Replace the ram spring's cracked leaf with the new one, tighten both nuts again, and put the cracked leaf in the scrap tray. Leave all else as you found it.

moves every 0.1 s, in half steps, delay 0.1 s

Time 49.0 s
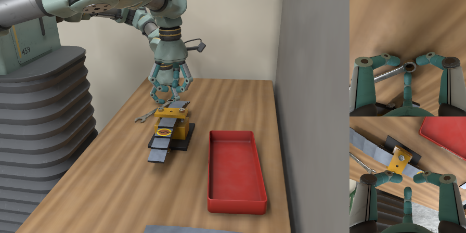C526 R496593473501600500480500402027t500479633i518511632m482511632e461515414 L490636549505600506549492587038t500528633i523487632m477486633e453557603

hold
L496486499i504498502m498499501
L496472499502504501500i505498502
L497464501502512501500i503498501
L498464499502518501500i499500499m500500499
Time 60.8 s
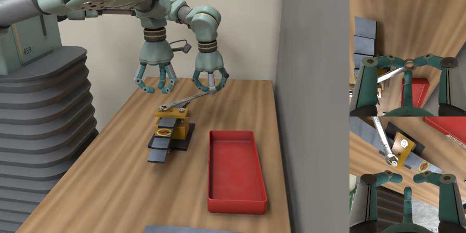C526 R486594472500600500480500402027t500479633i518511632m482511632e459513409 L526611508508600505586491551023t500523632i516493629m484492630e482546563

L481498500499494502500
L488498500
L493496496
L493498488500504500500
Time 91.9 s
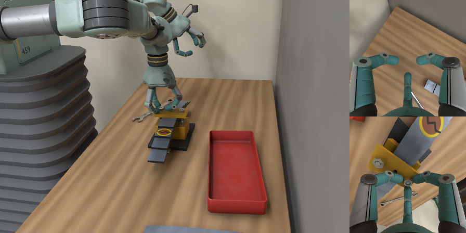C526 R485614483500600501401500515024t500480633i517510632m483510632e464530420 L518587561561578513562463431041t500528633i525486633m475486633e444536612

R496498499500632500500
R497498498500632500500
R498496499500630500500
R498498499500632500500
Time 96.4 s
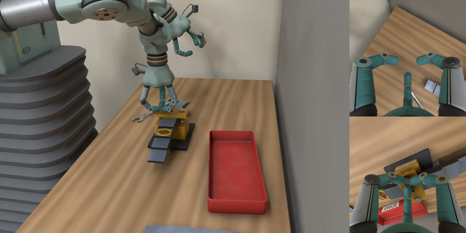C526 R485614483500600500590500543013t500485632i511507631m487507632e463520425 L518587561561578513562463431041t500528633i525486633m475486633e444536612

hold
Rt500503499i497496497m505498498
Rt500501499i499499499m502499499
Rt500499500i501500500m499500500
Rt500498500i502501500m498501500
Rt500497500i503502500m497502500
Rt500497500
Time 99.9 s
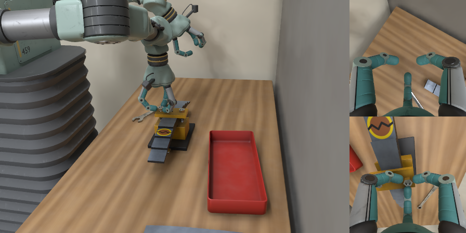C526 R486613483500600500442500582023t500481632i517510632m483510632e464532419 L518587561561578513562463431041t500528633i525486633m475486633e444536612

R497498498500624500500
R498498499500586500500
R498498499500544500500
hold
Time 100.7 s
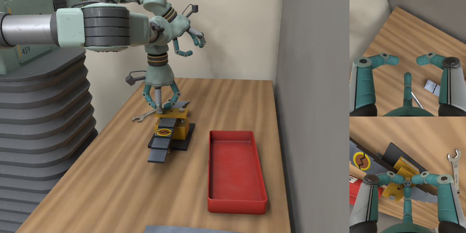C526 R486613483500600500507500600017t500484633i514508633m486508632e464537418 L517587561561578513562463431041t500528633i525486633m475486633e444536612

Rt500501498i498499498m502499498
Rt500503497i495497496m504498496
R496498499500492500500t500505497i494496496m506497496
R497496498500456500500m505497497
R497496498500412500500t500505498i495497497
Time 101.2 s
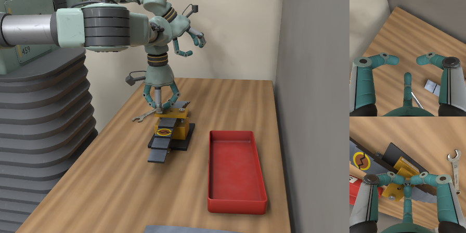C526 R486614483500600500506500600013t500484632i513507631m488507631e464537418 L518587561561578513562463431041t500528633i525486633m475486633e444536612

R497496498500382500500t500503499i497498499m503498499
R498496499501372498500
R498496499501370498500i496497497m504498498
R498496499500368500500t500504498
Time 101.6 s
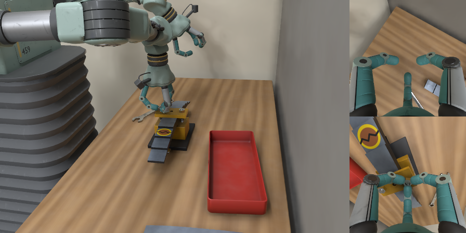C526 R485613483500600500447500585013t500485632i513508632m488507631e464533419 L517587561561578513562463431041t500528633i525486633m475486633e444536612

R498496499500368500500i495496496m505497497
R498496499500368500500
R498496499500368500500
R498496499501368498500
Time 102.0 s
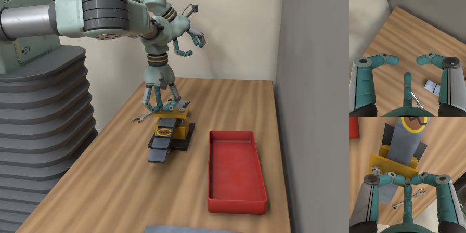C526 R485613483499600500402499521013t500485632i513508632m488507631e464530420 L517587561561578513562463431041t500528633i525486633m475486633e444536612

R498496499500370500500
R498496499500370500500
R498496499500368500500
R498496499501368498500
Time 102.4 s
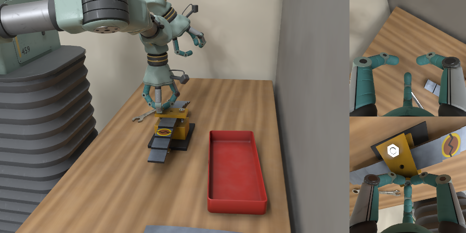C526 R485613483499600500417499444013t500485632i513508632m488507631e464527422 L517587561561578513562463431041t500528633i525486633m475486633e444536612

R498496499501368498500
R500496500500368500500
R500496500500368500500
R500496500500368500500
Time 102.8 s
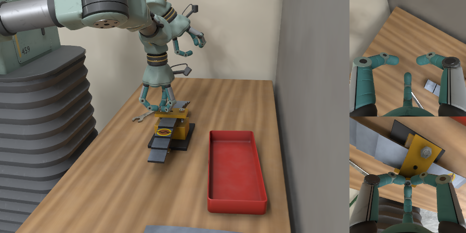C526 R485613483500600500483500401013t500485632i513508632m488507631e464524423 L517587561561578513562463431041t500528633i525486633m475486633e444536612

R499496502500368500500
R499496502500368500500
R497496501500368500500m506497496
R497496501500368500500
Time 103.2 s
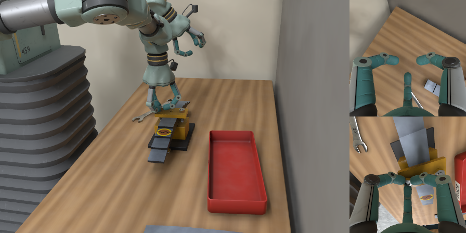C526 R485613483500600499559500419013t500485632i512508632m488507632e464522424 L517587561561578513562463431041t500528633i525486633m475486633e444536612

R497496501500368500500
R497496501500368500500
R497496501500368500500
R497496501500376500500
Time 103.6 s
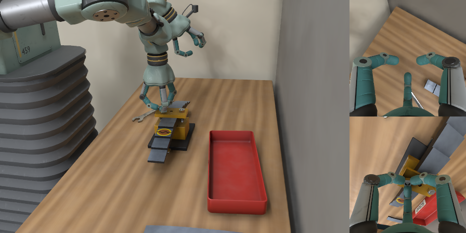C526 R485613483500600499599500487013t500485632i512508632m488507632e463521425 L518587561561578513562463431041t500528633i525486633m475486633e444536612

R497498501500414500500
R497498501500456500500
hold
hold
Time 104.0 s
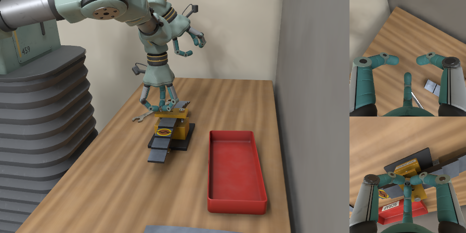C526 R486613483501600500590500543013t500485632i512507631m488507631e463520425 L517587561561578513562463431041t500528633i525486633m475486633e444536612

hold
Rt500503498i497497498m505498497
Rt500501499i499499499m502499499
Rt500499500i501500500m499500500
Rt500498500i502501500m498501500
Rt500497500i503502500m497502500
hold
Rt500498500
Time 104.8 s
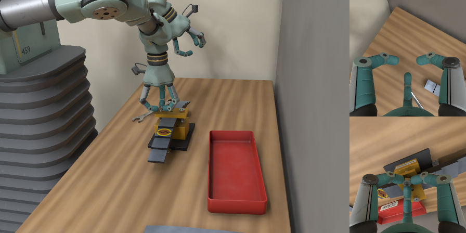C526 R486613483501600500590500544017t500482632i514508632m486508631e463520425 L518587561561578513562463431041t500528633i525486633m475486633e444536612

Ri501501500m499501500
R497496498500508500500i501501500m499501500
R497496498500546500500i501501501m499501501
R497496498500588500500m499501501
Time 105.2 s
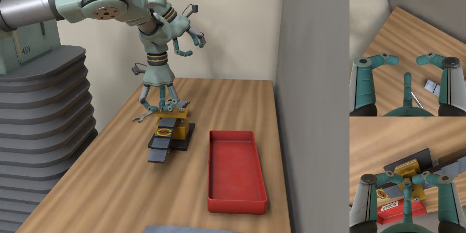C526 R485613483500600499591500541022t500480632i516510632m484509631e463520425 L517587561561578513562463431041t500528633i525486633m475486633e444536612

R497498498500618500500i501500501m499501501
R497498498500628500500
R497498498501630498500
R497498498501632498500
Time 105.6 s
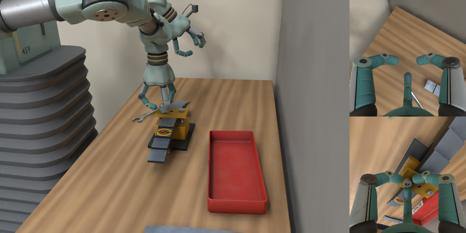C526 R485613483500600499596500474023t500480632i517510633m483510632e463521425 L518587561561578513562463431041t500528633i525486633m475486633e444536612

R497498498501632498500
R498498499500632500500
R498496499500630500500
R498496499500630500500
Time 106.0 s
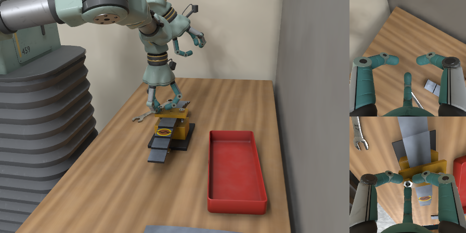C526 R485613483500600499548500412023t500480632i517510633m483510632e464522424 L517587561561578513562463431041t500528633i525486633m475486633e444536612

R497498498500632500500
R497498498500632500500
R497498498500632500500
R497498498501630498500
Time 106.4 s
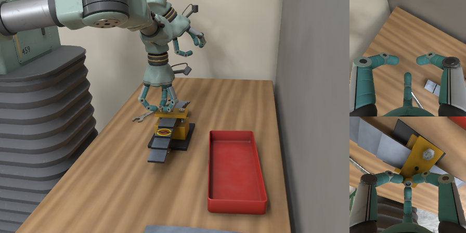C526 R485613483499600500470499405023t500480632i517510633m483510632e464524423 L518587561561578513562463431041t500528633i525486633m475486633e444536612

R496498499501632498500
R496498499500632500500
R498498499500632500500
R498498499500630500500
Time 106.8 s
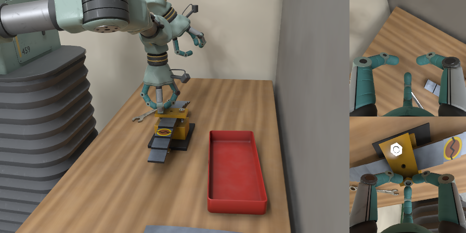C526 R485613483499600500410500456023t500480632i517510633m483510632e464527421 L517587561561578513562463431041t500528633i525486633m475486633e444536612

R498496499500630500500
R497496498500632500500
R497498498500632500500
R497498498500632500500
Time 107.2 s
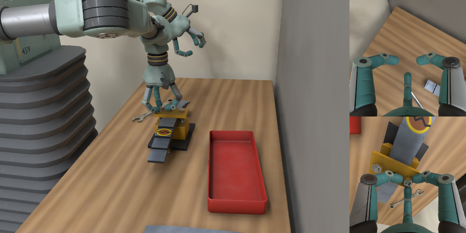C526 R485613483500600500406500534023t500480632i517510633m483510632e464529420 L518587561561578513562463431041t500528633i525486633m475486633e444536612

R497498498500632500500
R497498501500632500500
R497498498500630500500
R498498499500624500500
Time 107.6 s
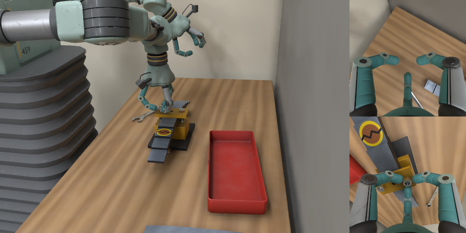C526 R485613483500600500460500592023t500480632i517510633m483510632e464533419 L517587561561578513562463431041t500528633i525486633m475486633e444536612

R497498498500586500500
R497496498500544500500
hold
Rt500504500i496498500m503498500
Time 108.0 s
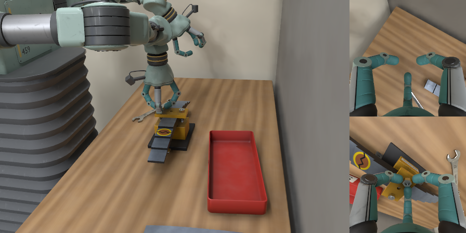C526 R485613483500600500507500600023t500480632i517510633m483510632e464536418 L518587561561578513562463431041t500528633i525486633m475486633e444536612

Rt500505500m504497500
Rt500505500i495497500
Rt500499500i499499500m502499500
R497498501t500501499i498499498m502499498
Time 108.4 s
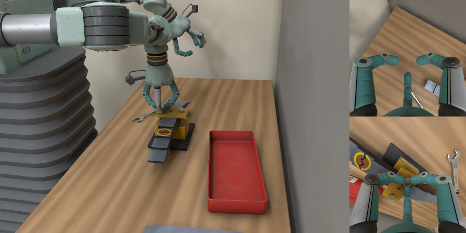C526 R485613483500600500507500600015t500484633i513508633m486508633e464536418 L517587561561578513562463431041t500528633i525486633m475486633e444536612

Rt500503497i495497496m504498496
R497498501500492500500t500505497i494496495m506497495
R498496499500456500500
R498496499500412500500t500505498i495497497m505497498
R498496499501382498500
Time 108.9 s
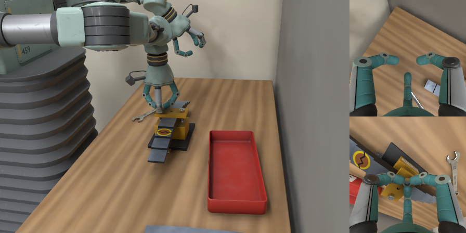C526 R485613483500600500499500600013t500484632i512507631m488507631e464536418 L518587561561578513562463431041t500528633i525486633m475486633e444536612

R498496499501372498500
R498496499501370498500
R498496499500368500500
R498496499500368500500
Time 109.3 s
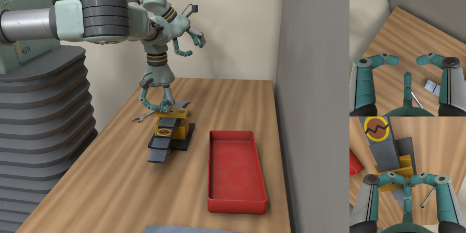C526 R485613483500600501432500573013t500485632i512507632m488507631e464532419 L517587561561578513562463431041t500528633i525486633m475486633e444536612

R498496499500368500500
R497496501500368500500
R499496502500368500500
R499496502500368500500
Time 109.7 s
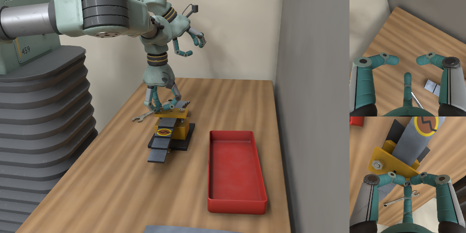C526 R485613483500600500400500501013t500485632i512507632m488507632e464529420 L517587561561578513562463431041t500528633i525486633m475486633e444536612

R497496501500368500500
R497496501501368498500
R497496501501368498500
R497496501500368500500
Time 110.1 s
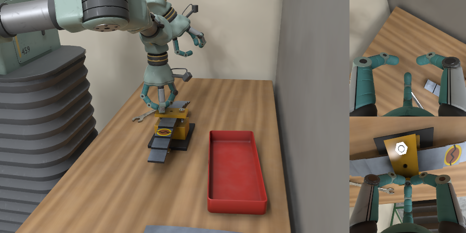C526 R485613483499600500430499429013t500485632i512508632m488507632e464526422 L517587561561578513562463431041t500528633i525486633m475486633e444536612

R497496501500368500500
R497496501500368500500
R497496501500368500500
R497496501500368500500
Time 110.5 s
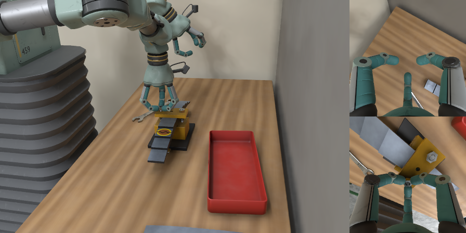C526 R485613483500600500503500400013t500486632i512508632m488508632e464523423 L518587561561578513562463431041t500528633i525486633m475486633e444536612

R496496502500368500500i495495496m506496496
R497496501500368500500
R497496501500368500500
R497496501500370500500
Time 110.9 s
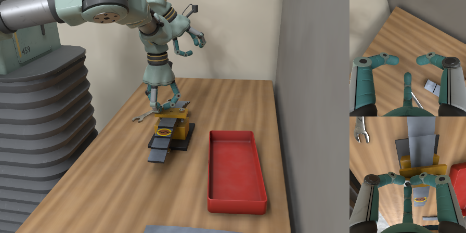C526 R485613483500600499574500433013t500486632i512508632m487507632e463522424 L518587561561578513562463431041t500528633i525486633m475486633e444536612

R497498501500376500500
R496498499500414500500
R496498499500456500500
hold
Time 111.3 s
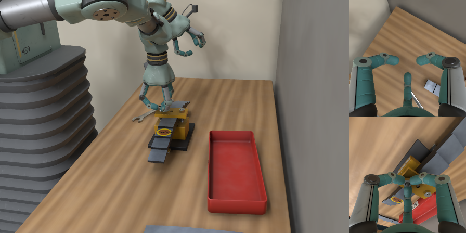C526 R486613483500600500600500500012t500485632i512507632m488507632e463520425 L517587561561578513562463431041t500528633i525486633m475486633e444536612

hold
hold
R496494499
R496492499
R497488501
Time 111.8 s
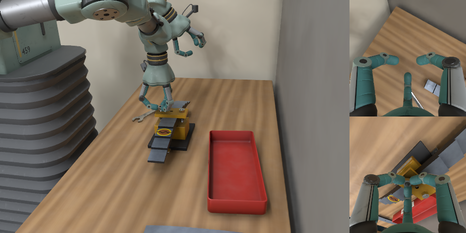C526 R485613483500600500600500505012t500485632i512507632m488507632e463520425 L518587561561578513562463431041t500528633i525486633m475486633e444536612

R497486501
R497482501
R497480498
R498474496t500505497i495497497m505497497
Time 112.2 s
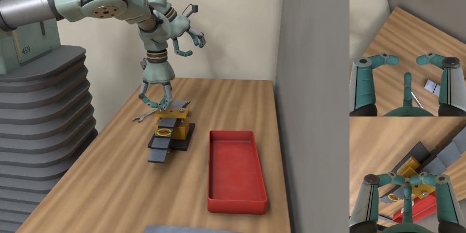C526 R485611483500600500600500505012t500485632i512507632m488507632e463519425 L517587561561578513562463431041t500528633i525486633m475486633e444536612

R498474496
R497480498
hold
R497494498
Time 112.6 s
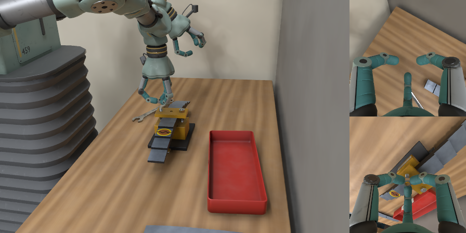C526 R485607483500600500600500505012t500485632i512507632m488507632e462517424 L517587561561578513562463431041t500528633i525486633m475486633e444536612

hold
hold
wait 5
R490494493500506500500
R479492491500516500500
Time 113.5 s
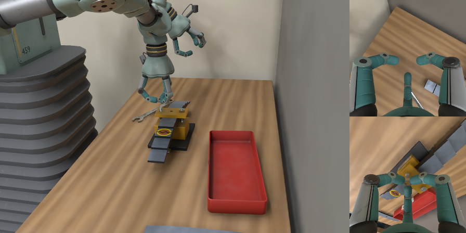C526 R485607483500600499600500505012t500485632i512507632m488507632e462516424 L518587561561578513562463431041t500528633i525486633m475486633e444536612

R464492486500530500500
R449494483500546500500
R432496477502562501500
R419498474502574501500t500505496i494498497m504496497
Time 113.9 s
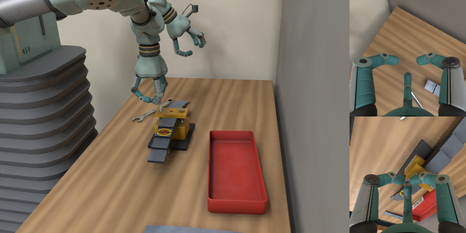C526 R479606481500600499599500485012t500485632i512507632m488507632e462515421 L518587561561578513562463431041t500528633i525486633m475486633e444536612

R414498470502580501500
R413500472500580500500
R421512475500572500500
R433530478500560500500
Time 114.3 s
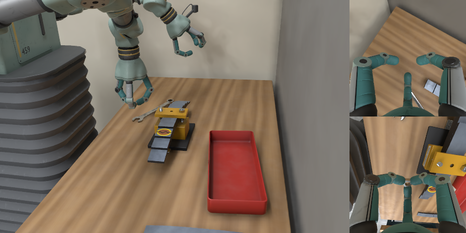C526 R464606476500600500581500441012t500485631i511508632m487507632e461513415 L517587561561578513562463431041t500528633i525486633m475486633e444536612

R453556484500544500500
R469576489500528500500t500502499i498498499m503498498
R483590494
R492592497
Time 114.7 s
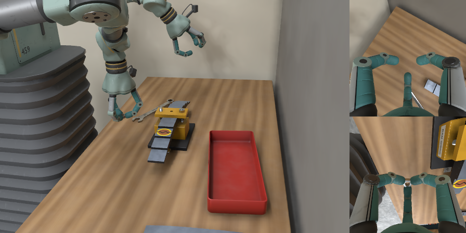C526 R457617473500600500563500423013t500485631i512508632m487507632e462520413 L517587561561578513562463431041t500528633i525486633m475486633e444536612

R497584498500502500500t500503498i497498498
R497568498
R497548498
R498532499
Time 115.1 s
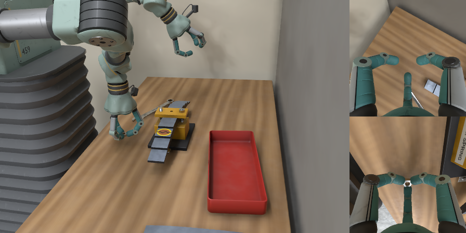C526 R456631473500600500562500422013t500485631i512508632m487507632e464532415 L518587561561578513562463431041t500528633i525486633m475486633e444536612

R498516499
hold
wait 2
R498500499
R498502499
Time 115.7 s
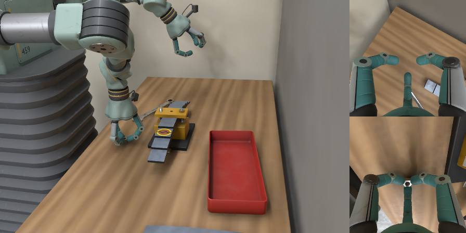C526 R456635473500600500562500422013t500485631i512508632m487507632e464536416 L517587561561578513562463431041t500528633i525486633m475486633e444536612

R498506499
R497506498
R497508498
R498508499
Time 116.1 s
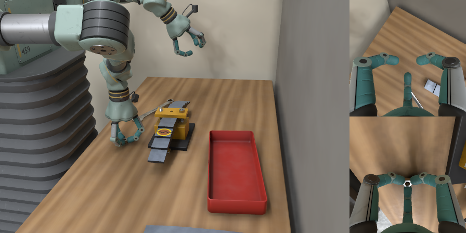C526 R456636473500600500562500422013t500485631i512508632m487507632e464537416 L517587561561578513562463431041t500528633i525486633m475486633e444536612

R498508499
R498508499
R497496498i497497498m505498498
R497496498
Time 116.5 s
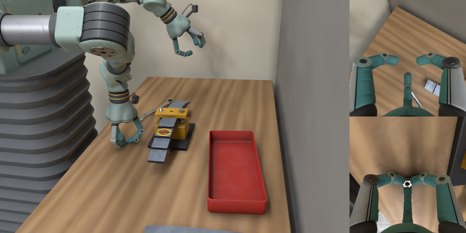C526 R456637473500600500562500422013t500485631i511508631m487507631e464538416 L517587561561578513562463431041t500528633i525486633m475486633e444536612

hold
hold
hold
hold
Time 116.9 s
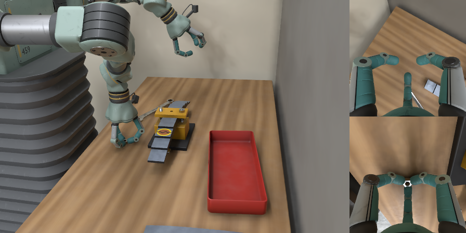C526 R456637473500600500562500422013t500485631i512507632m488508632e464537416 L518587561561578513562463431041t500528633i525486633m475486633e444536612

Rt500502499i498499499m502499499
Rt500500499i499500500m500499500
Rt500498500i501501500m499501500
Rt500497500i502501500m497501500
Rt500496500i504502500m497502500
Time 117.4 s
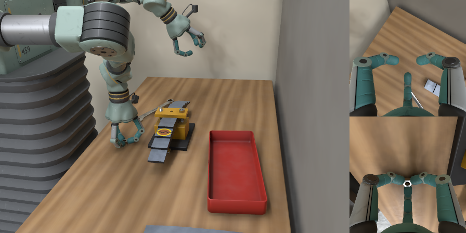C526 R456637473500600500562500422015t500484631i513508632m487508632e464537416 L517587561561578513562463431041t500528633i525486633m475486633e444536612

Ri504502500m496502500
hold
hold
hold
